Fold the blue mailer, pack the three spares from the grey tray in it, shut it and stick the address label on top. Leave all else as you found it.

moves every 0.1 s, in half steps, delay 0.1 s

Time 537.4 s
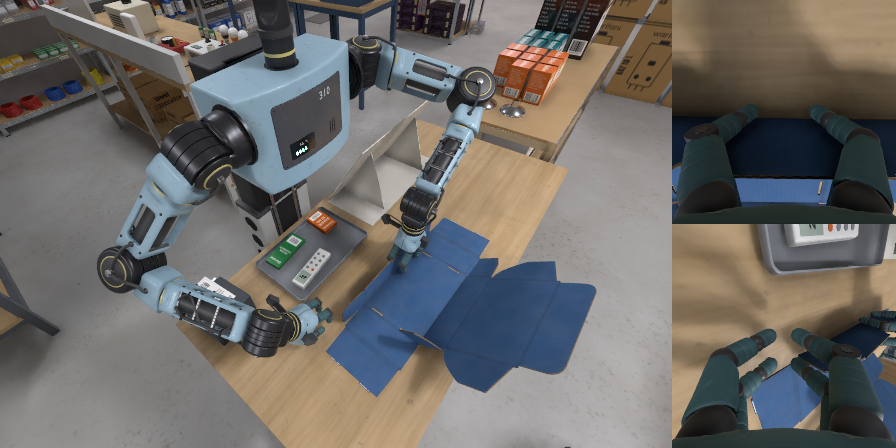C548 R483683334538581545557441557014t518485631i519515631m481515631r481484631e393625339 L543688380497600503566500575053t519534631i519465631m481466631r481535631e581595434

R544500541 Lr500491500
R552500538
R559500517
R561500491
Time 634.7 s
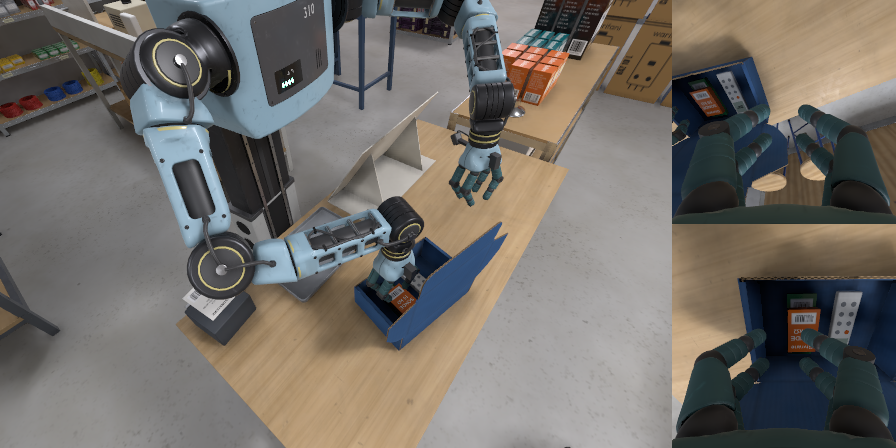C548 R522659341501600500579499561024t518479630i519519629m481519629r481481629e450595314 L580633384506599485596498527028t519522631i519478631m481478631r481522631e572551464

R407442435496454498500t500504499i500494499m500494499r500506499 L535488435495602489500
R437436429492430495500t500514495i500479492m500479492r500521492 L537486434495602489500
R470434426491412493500t500499501i500502501m500501501r500498501 L539488436495604491500
R496434427489400493500 L539490436493604491500
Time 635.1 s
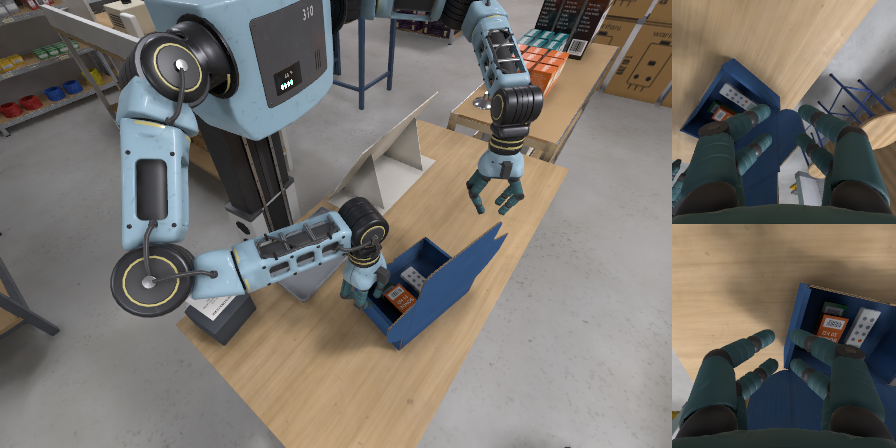C548 R510650330505600497556499583006t518487628i519509627m481509627r481491627e436585304 L586631373501598481595493470028t519522631i519478631m481478631r481522631e572552455

R514436429489396491500i500513504r500487504 L539490436493604491500
R524436432487394491500 L535490439493598491500e484516426
R528438433487394489500t500499500m500503500 L523492456495570493500e486508440
R527438435487394489500 L511494477496540496500
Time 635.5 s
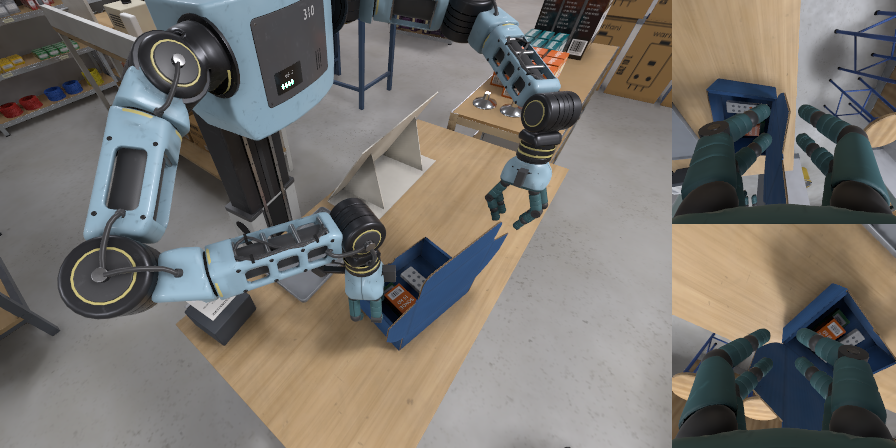C548 R513640318513599496501504600027t518478631i519522631m481521631r481479631e433575298 L592630363494598480567489426028t519522631i519478631m481478631r481522631e570555444

R527440435487394489500 L503498492
R527442439489398489500
R519458456491426491500
R511476475
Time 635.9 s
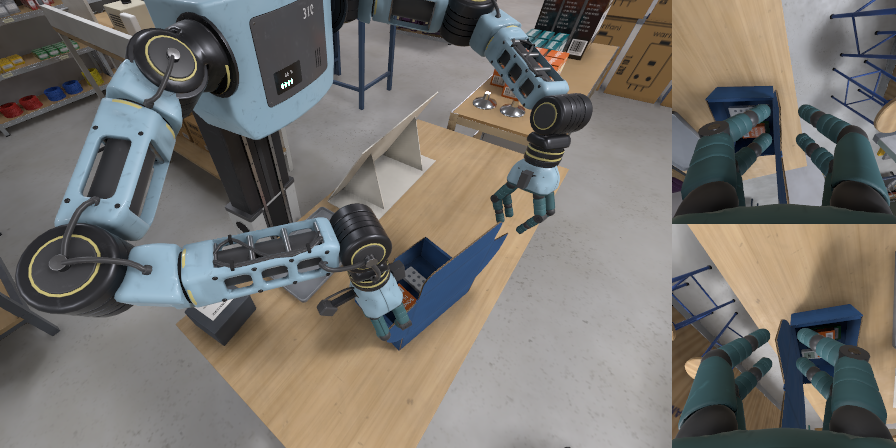C548 R518631308520598500449511585028t518478631i519522631m481522631r481478631e431569296 L592630362493598479561488422028t519522631i519478631m481478631r481522631e570555442

hold
hold
R500496502500498500500
hold
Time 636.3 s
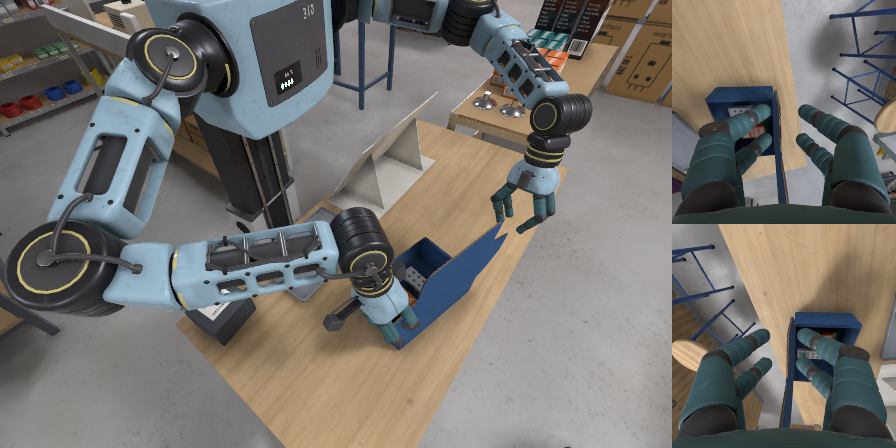C548 R518630307521598500443512581028t518478631i519522631m481522631r481478631e431568295 L592630362493598479561488422028t519522631i519478631m481478631r481522631e570555442

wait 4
L500498504
R500498504 L499498506
hold
hold
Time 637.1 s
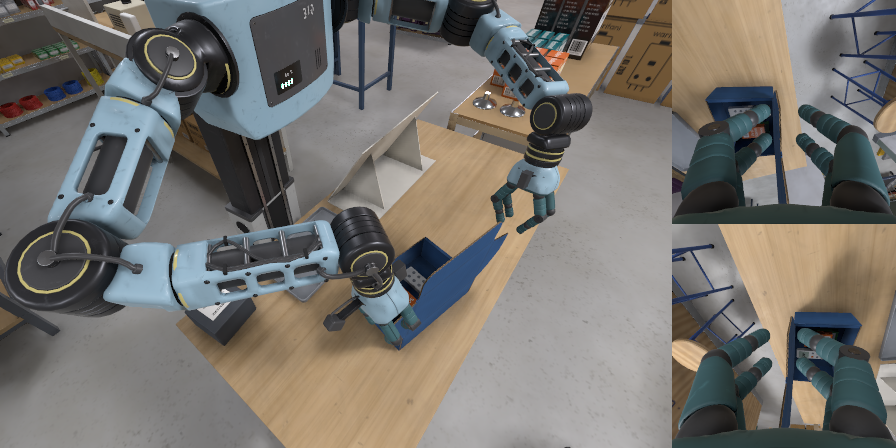C548 R518630307521598500443512581028t518478631i519522631m481522631r481478631e431568295 L593630362493598479561488422028t519522631i519478631m481478631r481522631e570555443

hold
hold
R509524511t500503499i500497499m500497499r500503499 L489522495t500498499i500504499m500503499r500496499
R520546518500498500500t500506498i500491498m500491498r500509498 L477546487t500494498i500510497m500509497r500490497
R524564523t500505500i500496500m500496500r500504500 L472564483t500496500i500505500m500504500r500495500
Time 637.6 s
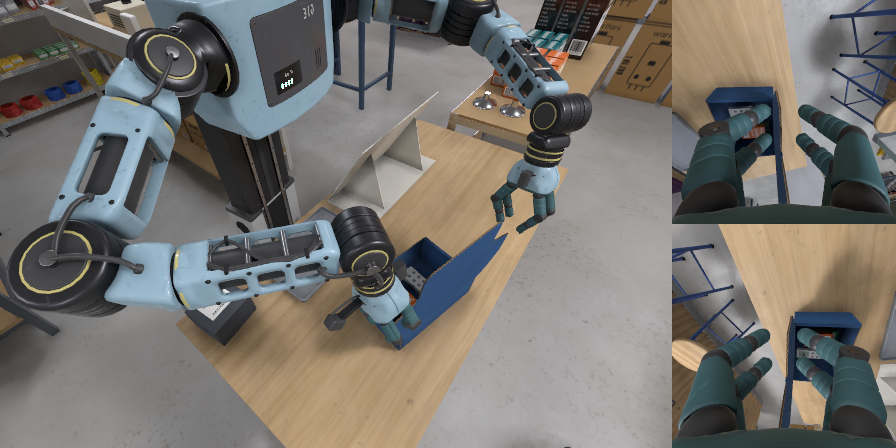C548 R519631308521598500443512581025t518479631i519521630m481521631r481479631e433570296 L592631362493598479561488422026t519521630i519479631m481479631r481521631e569556442

R524568523500498500500i500497501m500497501r500503501 L471568485i500503501m500503501r500497501
R518568520t500499501i500501501m500501501r500499501 L475566487t500498501
R514564518t500504499i500492498m500492498r500508498 L479562492500500498500t500499500i500501500m500501500r500498500
R509546513t500504500i500496500m500496500r500504500 L485548494t500494498i500510496m500509497r500489496
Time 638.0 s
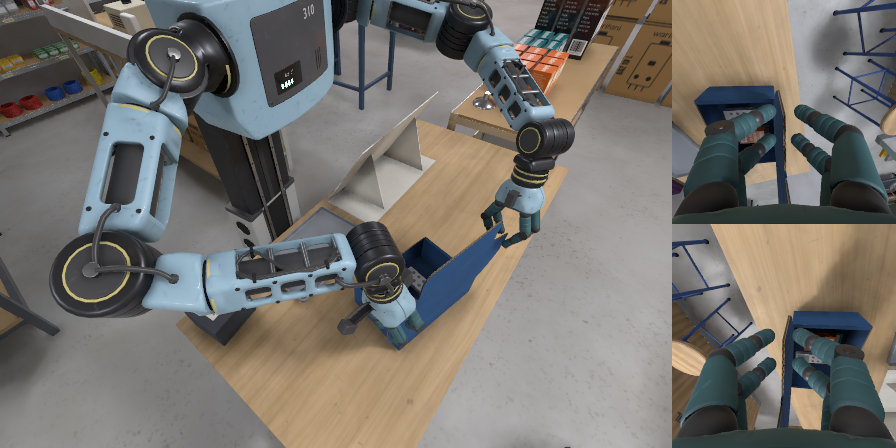C548 R523642311521598501442511581018t518483631i519517631m481517631r481483631e438576298 L588642359493598480561488422017t519517631i519484631m481483631r481516631e567562437

R505530509r500504500 L490530499t500496500i500505500m500504500r500495500
Rt500503501i500498501m500498501r500502501 L494514499500500500500t500497501m500503501r500496501
Rt500504501i500497501m500497501r500503501 Lt500498502i500501502m500501502r500499502
Rt500504500i500496500m500496500r500504500 Lt500497501i500503501m500503501r500497501
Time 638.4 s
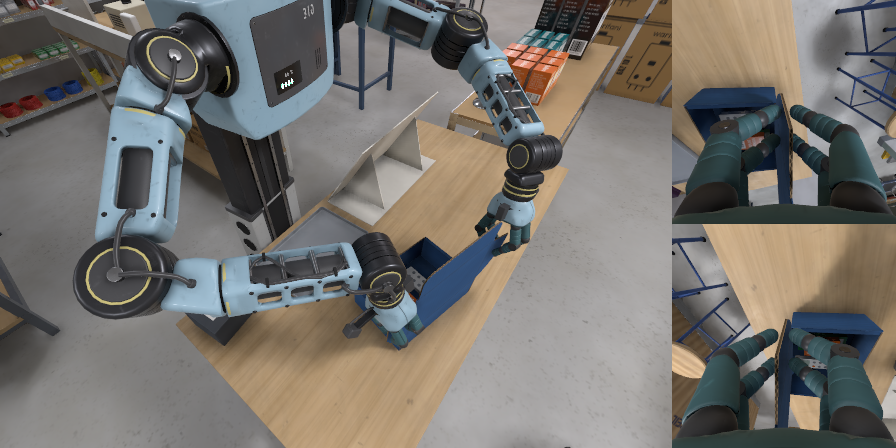C548 R524648312521598501442512581009t518487631i519512631m481512631r481488631e439577299 L587647358493598480561488421008t519513631i519489631m481488631r481510631e565565436

Rt500505500i500496500m500496500r500504500 Lt500495500i500504500m500504500r500495500
Rt500506500i500495500m500495500r500505500 Lt500494500i500505500m500505500r500495500
Lt500494500i500501500m500505500r500499500
Rt500503499i500496499m500497499r500503499 Lt500498499i500503499m500503499r500496498
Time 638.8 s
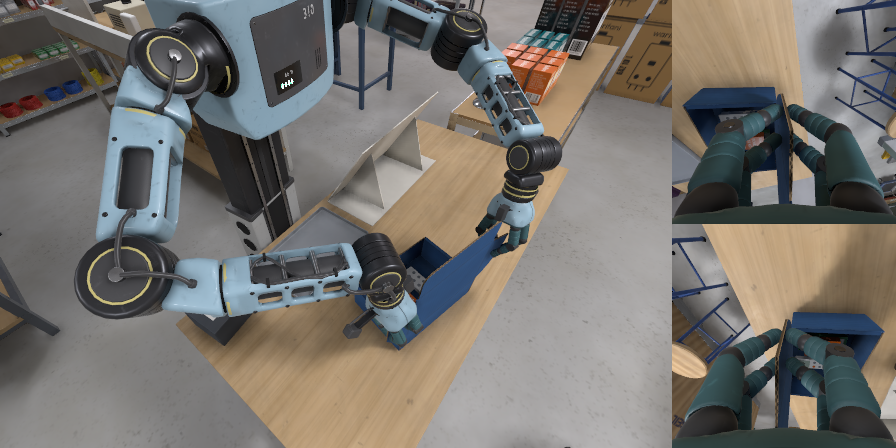C548 R524648312521598501442512581000t518492632i519509631m481509631r481492631e439577299 L586648358493598480561488422001t519508632i519492632m481491631r481508632e565565436

Rt500508495i500487493m500488493r500512493 Lt500493496i500513494m500512494r500486493
Rt500513492i500479488m500479488r500520488 Lt500488493i500522488m500520489r500478488
Rt500515491i500477486m500477487r500522487 Lt500486492i500524486m500523486r500475485
R498498504500502500500m500479488 L498498504500498500500m500522487
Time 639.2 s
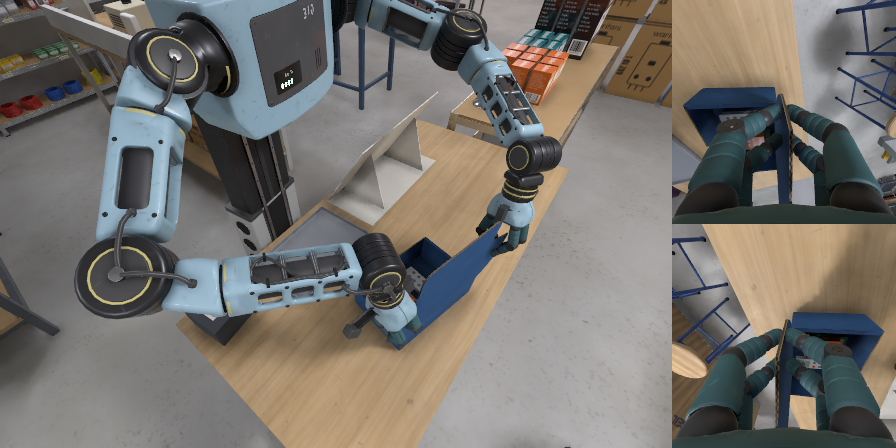C548 R524648312521598501442512581000t518494631i519507631m481507630r481493630e439578299 L586648358493598480561488422000t519507630i519493631m481493631r481506631e565565436

R495498510506520503500 L493498509504480504500r500476486
R492498515511540505500 L489498513509460509500e498492496
R492498521515556508500i500479488 L484498516513444513500
R491498523517564510500 L480498516514438516500
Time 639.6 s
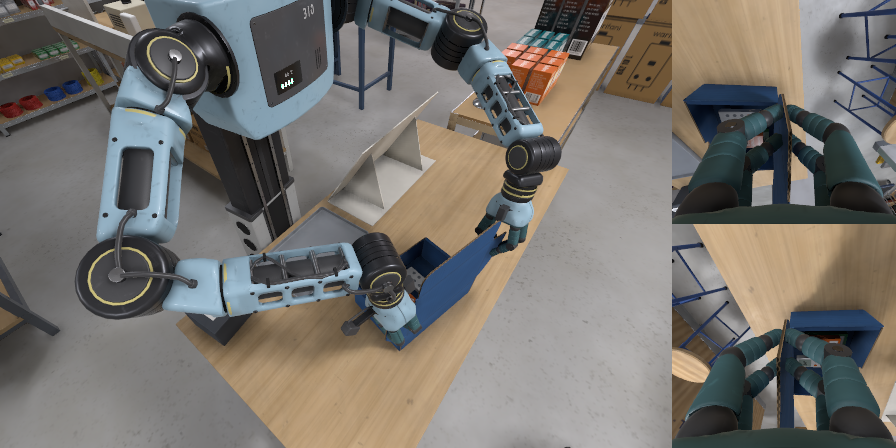C548 R524648313520598502453508588000t518494630i519507630m481507630r481494630e439578299 L586648359493598482571492430000t519507630i519494631m481493631r481506631e565564436

R493498525519566508500 L478498516514434518500
R493496525522566504500 L478498514512434519500
R495498528522566502500 L477498512508434521500
R497498528522566500500 L475498511506434521500
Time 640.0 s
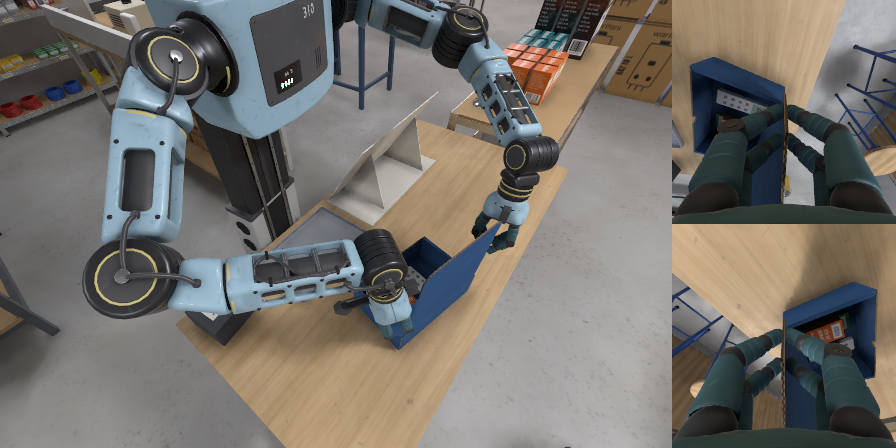C548 R522648316517598506487496599000t518494630i519507630m481507630r481494630e438580301 L583648361489598486591504459000t519507630i519494630m481492631r481505631e566564437

R501498528522566498500 L475498509504434523500e505500511
R503498527523568494500 L473498507502434522500
R505498527523568492500 L473500505499434524500
R505498525521566490500 L473500503497434524500
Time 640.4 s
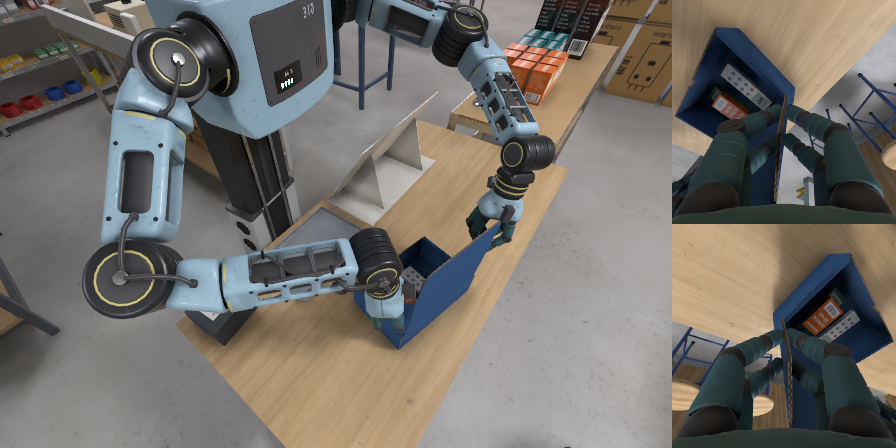C548 R523648320521597511523484596000t518494630i519507630m481507631r481494630e436582302 L579648362484597483599515495000t519507630i519494630m481492631r481505631e567564440

R507500525521566488500t500513494i500478487m500478487 L474500499495434524500t500487494m500524486r500478487
R509500525520566486500 L474500499493434523500
R507504529512564479500 L472504501486436519500
R504508533503562474500 L469510507477438512500e512502560
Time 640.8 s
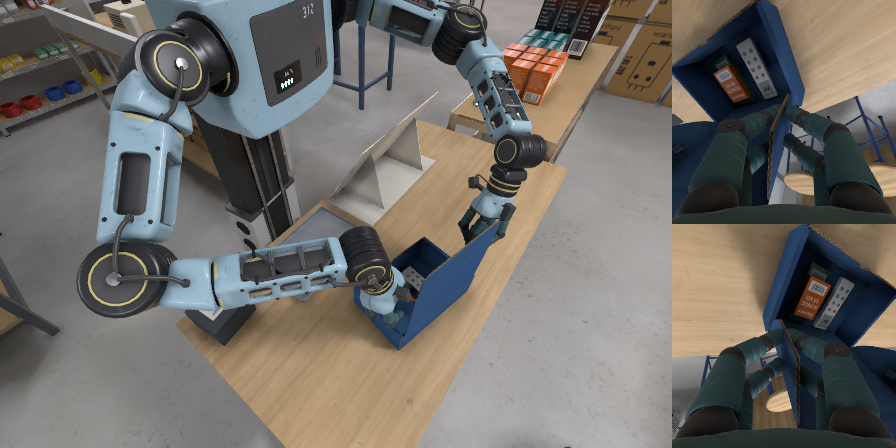C548 R524648324531594512555472579000t518494630i519508631m481508631r481494630e432584304 L575648362480595474591527530000t519506630i519493631m481492631r481505631e568565445

R498516538492554467500 L466516514466446500500e510504576
R491522541480544462500i500477486m500477486r500519489 L465524524459456491500e507504583
R483532544466528458500 L464534530450472480500e496524590
R479540544456516457500 L462542534445486474500t500488495i500523486m500525485r500480489e477558600
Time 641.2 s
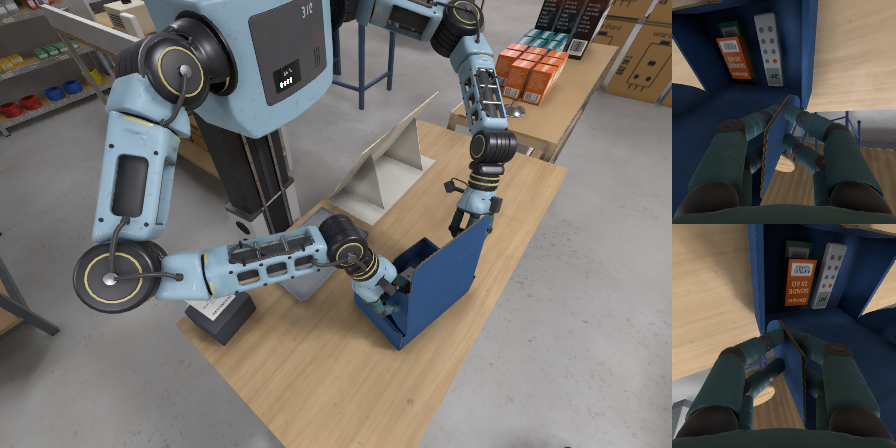C548 R523650329547588495570465562000t518494630i519508631m481508631r481495629e425589309 L571650364493588454580533550000t519506629i519493631m481491632r481504630e569566458

R475544544449506456500r500517491e452546567 L460546536441496467500
R475546542448500458500 L464546534443502466500
R480532532461498470500 L475536527461504474500
R487518523 L484522518478504483500m500526484
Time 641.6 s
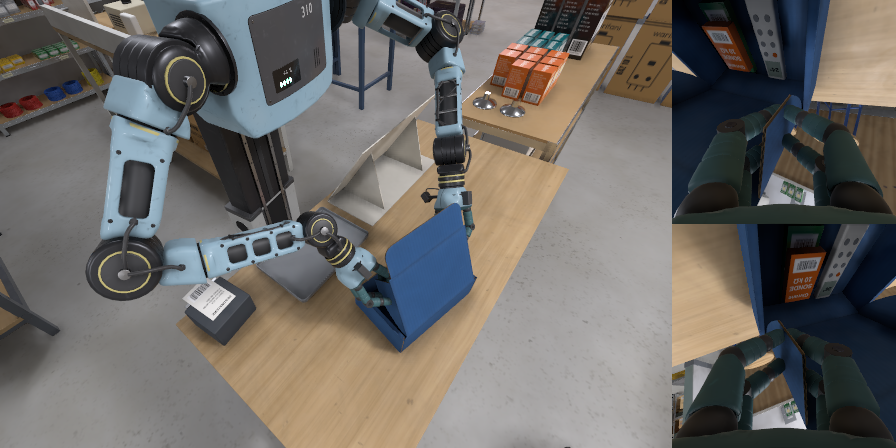C548 R520657334565570471566468568000t518494630i519508631m481508631r481495629e418596319 L566656368508570429584533543000t518506630i519493631m481491631r481504630e560581474

R495508511
hold
hold
hold
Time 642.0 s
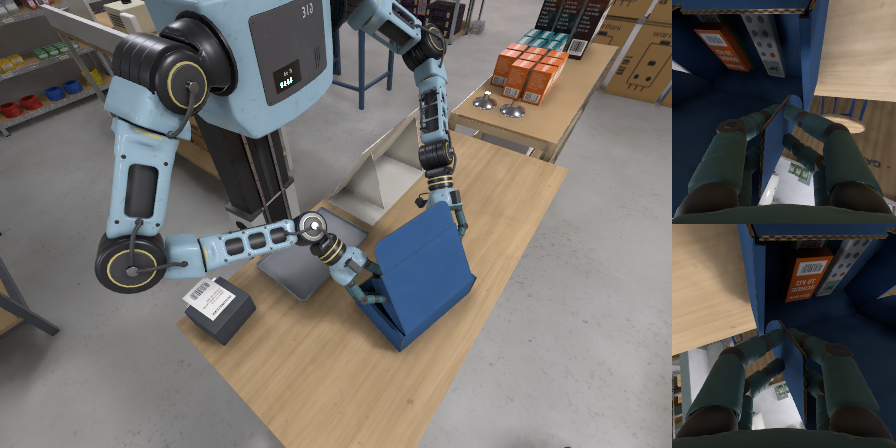C548 R519658336568565467564469570000t518494630i519508631m481508631r481494629e417597321 L565658370511565425586532540000t518506630i519493631m481491631r481504630e558583477

L498502502500504498500t500492496i500519490m500520489r500485492
L498502502502506496500t500497499i500507497m500507497r500495498
L500502502503506494500t500501500i500499500m500499500r500501500
L500500502505508494500
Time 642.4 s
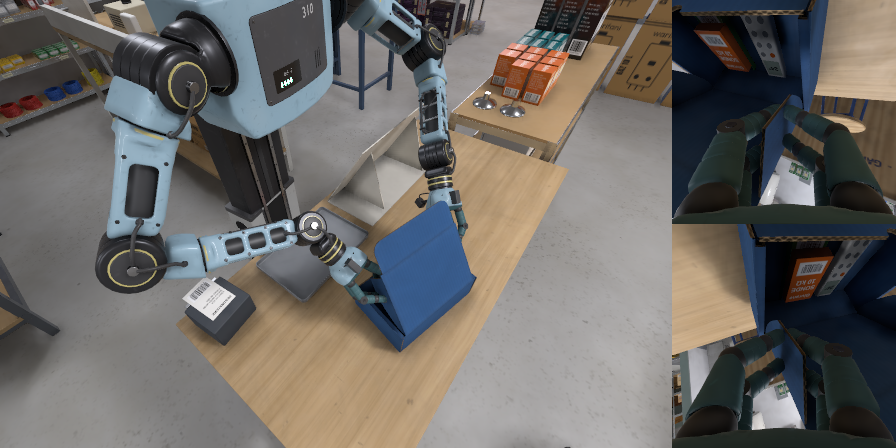C548 R519658336568565467564469570000t518494630i519508631m481508631r481494629e417597321 L565658370511565425587531539000t518506630i519492632m481490631r481505630e558583477

Rt500512494m500476485 L495494508507508495500t500503500i500498500m500497500r500502500
L490480517511510495500t500505500i500495499m500496499r500506500
L476456536520512500500t500509501i500492499m500494500r500510500
L470432553530516505500t500503501i500506499m500506499r500501500
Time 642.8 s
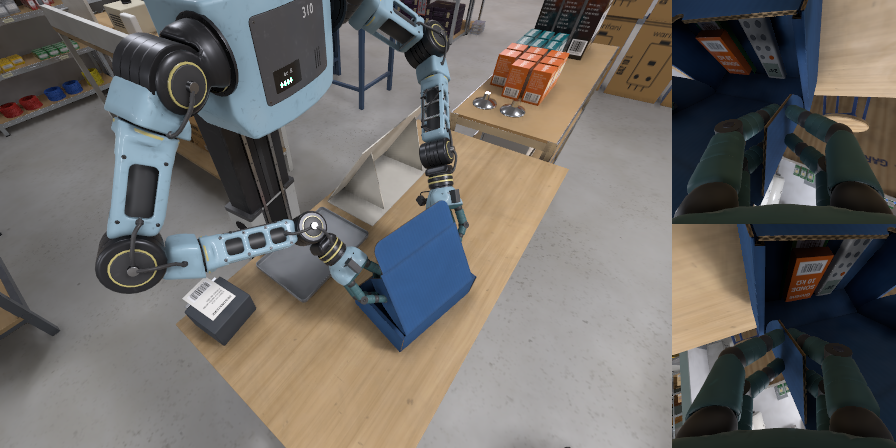C548 R519658336568565467564469570000t518495630i519508631m481508631r481495629e417597321 L564656371509568427589527537007t518511630i519488631m481487631r481511631e561578477

Rt500511495i500475485m500476486r500517492 L489418559538530504500t500502501i500505500m500505500r500501500
L522410557542546499500i500505500r500501500e557336478
L550404544545566489500t500501500i500505500m500505500e541356474
L555396530544582481500t500496499i500505498m500506498r500495499e525386471
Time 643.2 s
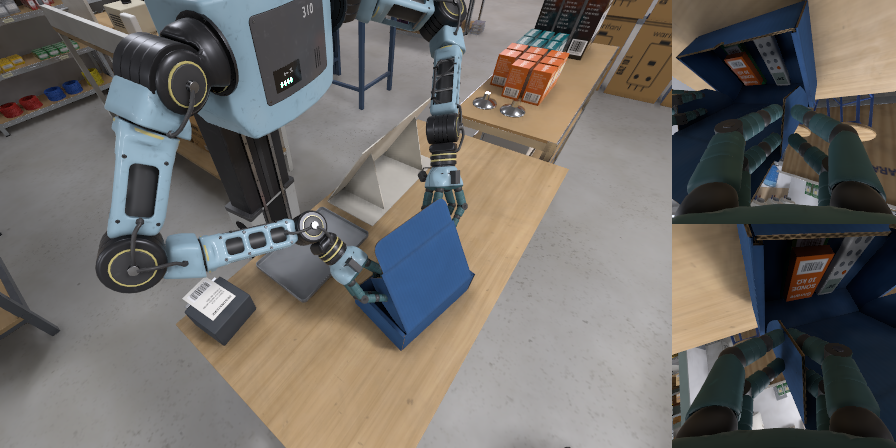C548 R519658336568565467564469571000t518494630i519508631m481508631r481495629e417597321 L564644380498581441594521526008t518515631i519491631m481490631r481513631e569556477

L530390517543596479500t500493497i500510495m500509495r500489496e518410462
Rm500475484 L499388510541602476500t500496500i500503500m500503500r500496500e513426453
Re500500500 L472394501543606475500t500497501r500497501e511430433
L451404489543602475500i500499502e508434412
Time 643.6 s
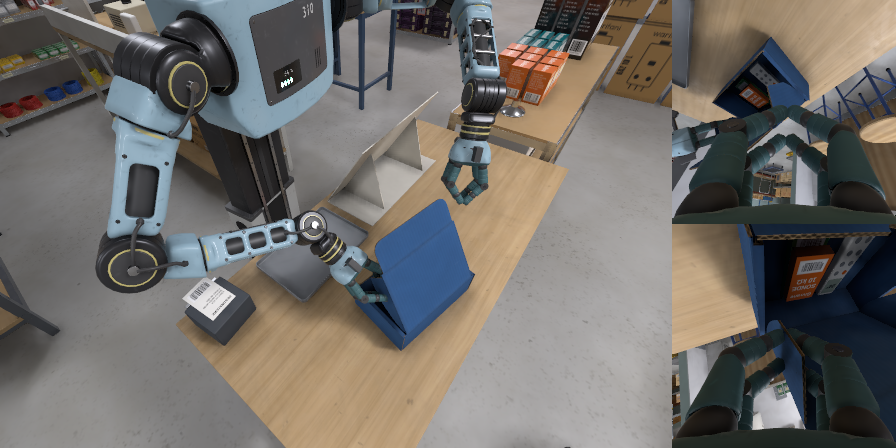C548 R519658336568565467564469571000t518494630i519508631m481508631r481495630e417596322 L568628384486593466598508481000t518511630i519496630m481495630r481509630e572543470

L425432468539590476500t500496501r500496501e503446386
L403460445532574479500t500494500r500495500e495462367
L385486429526558485500t500495498i500507497m500508497r500493497e484480351
L378502422520548486500t500494497i500509496m500510496r500490496e472494348
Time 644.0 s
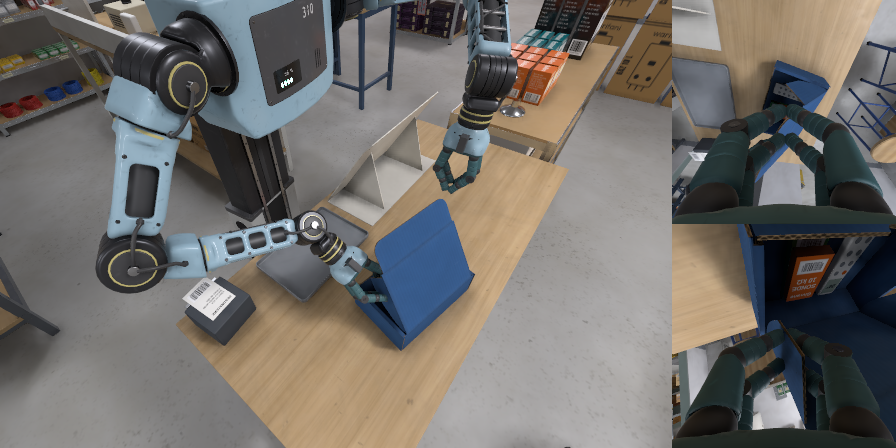C548 R519658336568565467564469571000t518494630i519508631m481508631r481495630e417597321 L557618378488599492579504439000t518508632i519494632m481494632r481508632e571536451

L374510420517542488500t500496498i500507497m500507497r500493497e460498353
L380512424513538489500
L411508446509528493500
Ri500475484r500516492 L449504470t500496498i500505497m500505497r500494497
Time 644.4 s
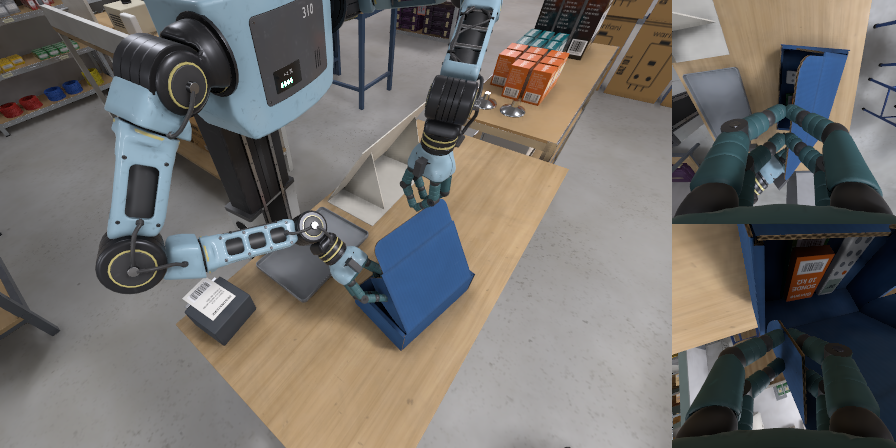C548 R519658336568565467564469571000t518494630i519508631m481508631r481495630e417597321 L538619366495600504563507423000t518508632i519495631m481495631r481507632e565536429

hold
hold
L500500504500500500500i500505498
Lt500497499m500505498r500495498
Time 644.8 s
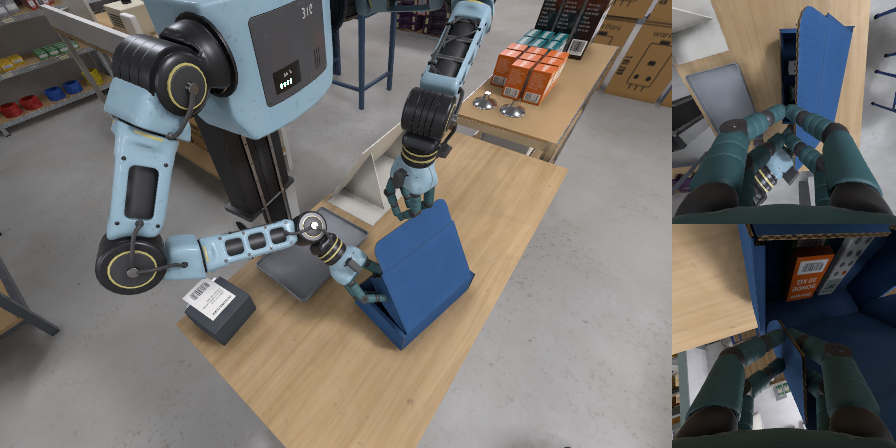C548 R519658336568565467564469571000t518494630i519508631m481509631r481495630e417597321 L533620363496600506560507420000t518507631i519495631m481495631r481507631e563537426

hold
Rt500510496m500474484 L500500502i500505498
L502510498500496500500
L506520497500494500500i500504498m500505498
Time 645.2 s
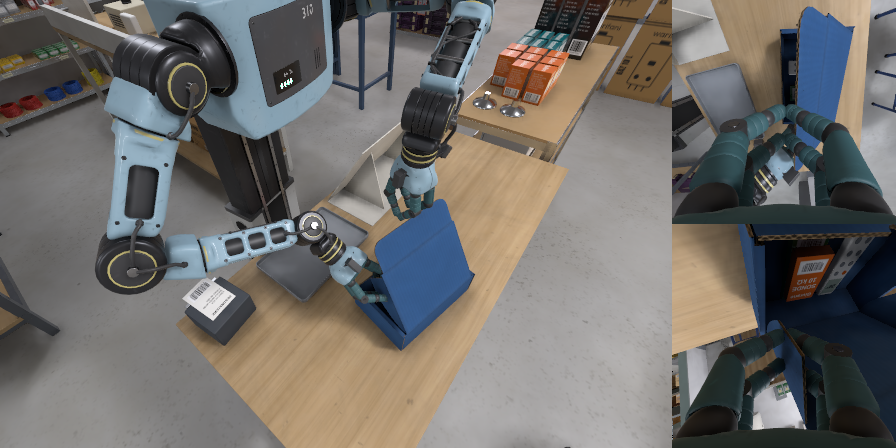C548 R519658336568565467564469571000t518494630i519508631m481509631r481495630e417597321 L534620363496600506560507420000t518508631i519495631m481495631r481507631e563537426

L509526493t500498499r500496498
L511526491m500504498
L507518493t500498499
Lt500493496i500513493m500513493r500489494
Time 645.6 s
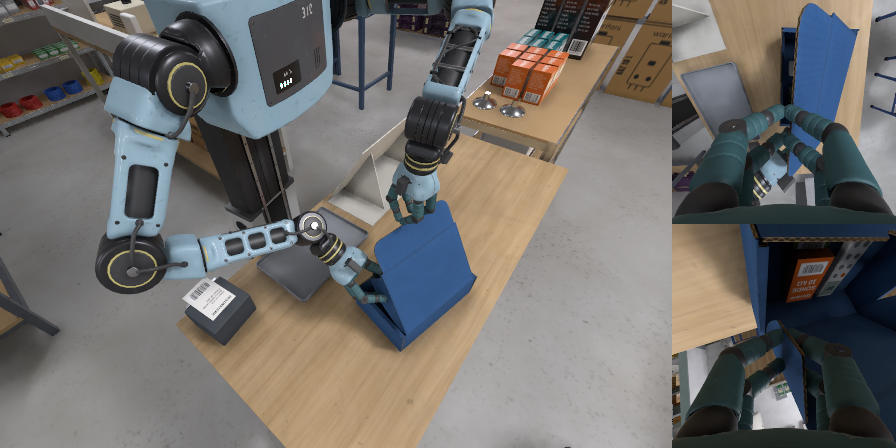C548 R519658336568565467564469571000t518494630i519508631m481508631r481495630e418597321 L535623362496600506562507422000t519506630i519494631m481493632r481505630e563539425

Lt500488494i500522488m500523487r500482490
Lt500487493i500524486m500526485r500480488
Ri500474483m500474483r500515492 Li500524486
hold
L500502500t500487494i500525486r500480489
L500484500m500526485
L500470502498502500500
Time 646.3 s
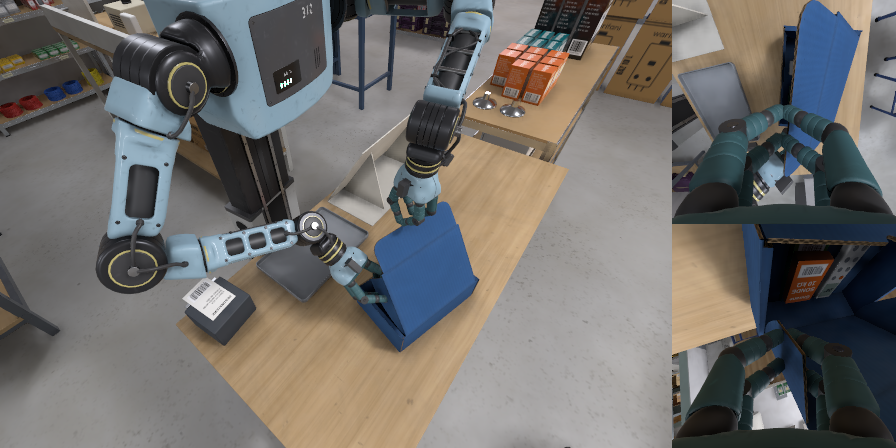C548 R519658336568565467564469571000t518494630i519508631m481508631r481495630e418597321 L535624362496600506562507422000t519504629i519494631m481493631r481503629e563540424

L499482508500506500500t500486493
L499504512500512500500e502494504
L503524506
L506528499
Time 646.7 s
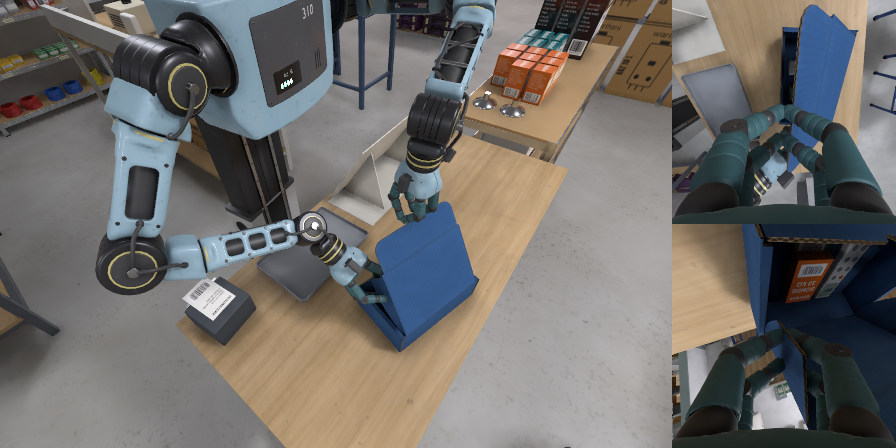C548 R519658336568565467564469571000t518494630i519508631m481508631r481495629e417597321 L535622362496600506559507419000t519505630i519495631m481494631r481504630e563538425

Rt501511496r500515493 L507520495
Li500525485
L502510496
hold
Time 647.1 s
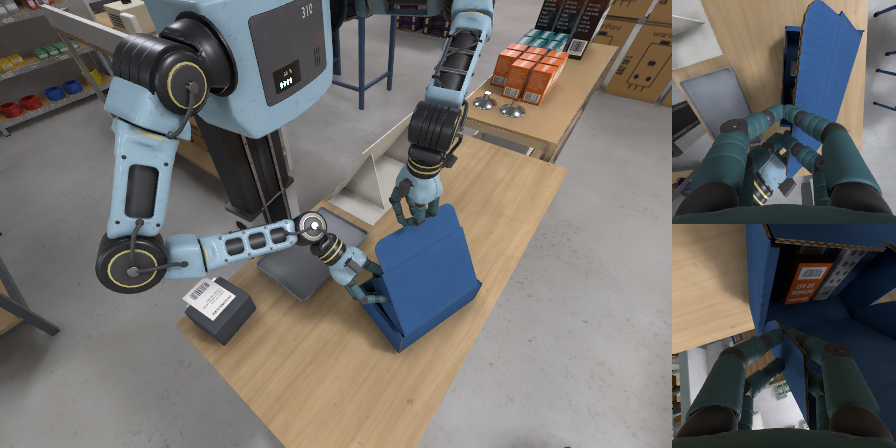C548 R519658336568565467564469571000t519494631i519508631m481508631r481494630e418597321 L536624362496600506558507419000t519504630i519495631m481493632r481503629e563540424

hold
L502502500498504500500
L502496504500506500500
L501492506500508500500
L501488508500510500500
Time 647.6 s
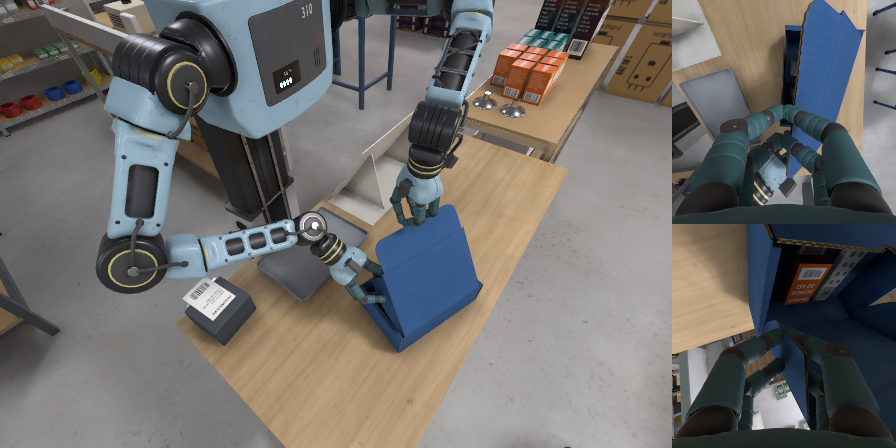C548 R519658336568565467564469571000t519494631i519508631m481508631r481494630e418597321 L537624362496600506556507417000t519505630i519495631m481493632r481503630e563539425

L502486504
L506486497
L507488491
Rr500514493 L509492487
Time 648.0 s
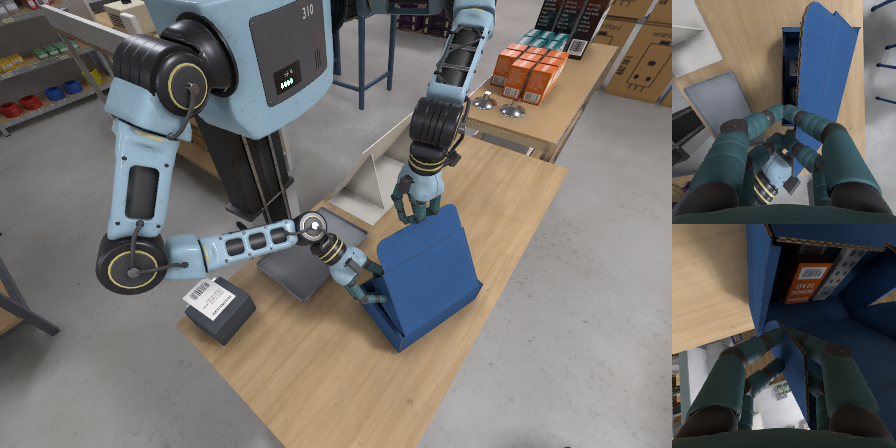C548 R519658336568565467564469571000t519494631i519508631m481508631r481494630e417597321 L537622362496600506553507415000t519505630i519495631m481493632r481503630e563539425

L507500489
L505506490
L502508496t500489494i500521488m500522487r500483490
L500508502t500496498i500511494m500513494r500493496
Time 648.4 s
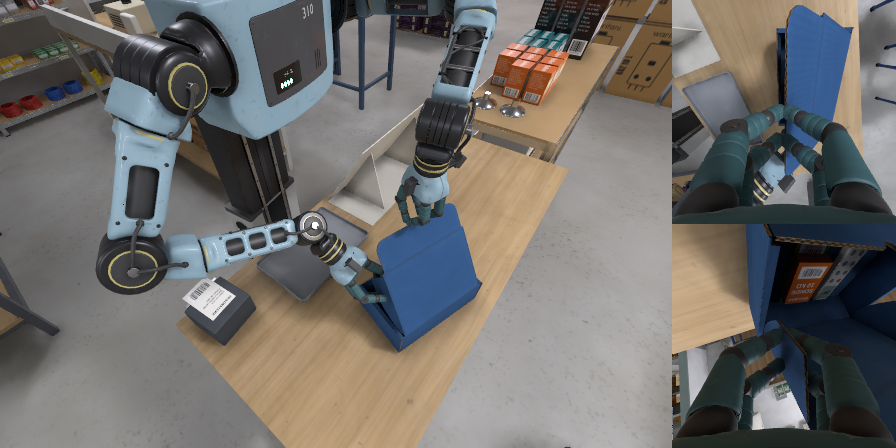C548 R519658336568565467564469571000t519494630i519508631m481508631r481495630e417597321 L539623360496600506553507415000t519505630i519495631m481493632r481503630e563540424

L497508508t500500499i500505498m500506497r500499499
L495510510i500504498r500499499
Ri500474482m500473482r500513494 Lt500499499i500506498r500500499
Lr500501499
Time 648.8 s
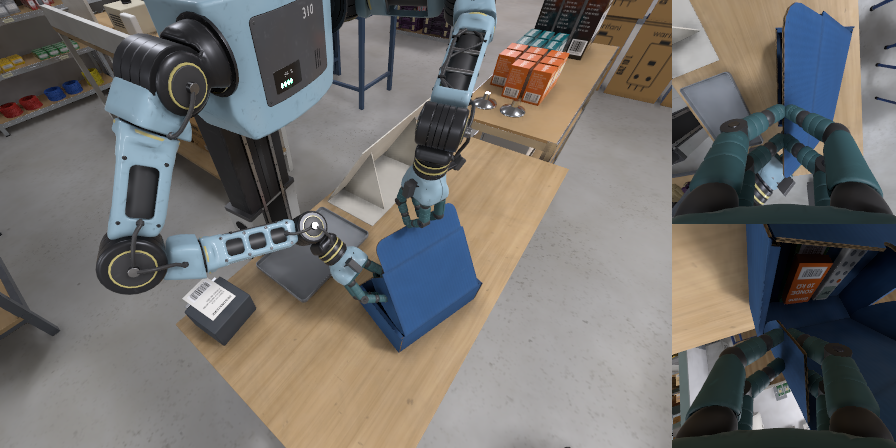C548 R519658336568565467564469571000t519494631i519508631m481508631r481495630e418597321 L538624360496600506553507415000t519507630i519495631m481497630r481504629e563540424

Lm500502499
Lt500498499m500501499r500502500
Lm500500499r500502500
Lt500498499m500499499r500503500
Rt500508496i500479487m500479487r500510496 Lr500503500
R500498502500498500500t500503499i500493497m500492497r500503499 Lt500498499i500505498m500498500r500503500
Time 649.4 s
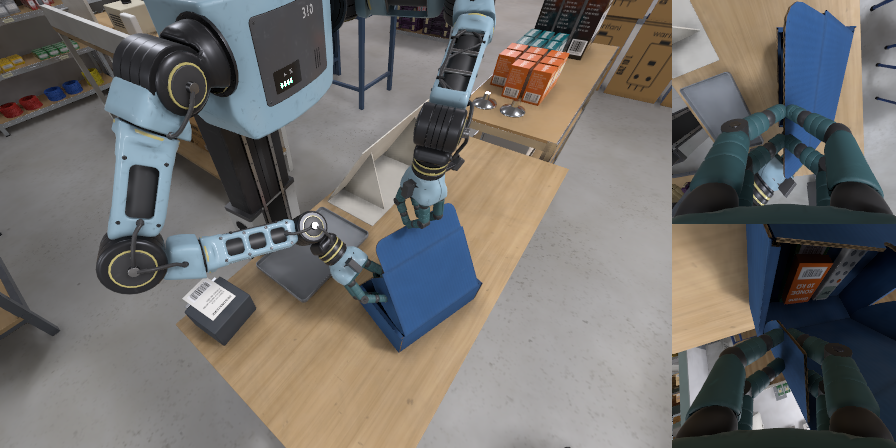C548 R519658336568565467564469571000t519494630i519508631m481508631r481494630e418597321 L538624360496600506553507415000t519508630i519495631m481496629r481507628e563540424

Rt500499500i500501500m500501500r500499500
R500498500498498502500t500497500i500503500m500503500r500497500 Lt500496498i500507496m500504498r500496498
R500498502498498504500t500499500i500500499m500500499r500499500 Lt500496499m500506498r500494499
R495492506497498506500t500498500i500501499m500501499r500498500 Lt500496499i500507497m500507498r500493499
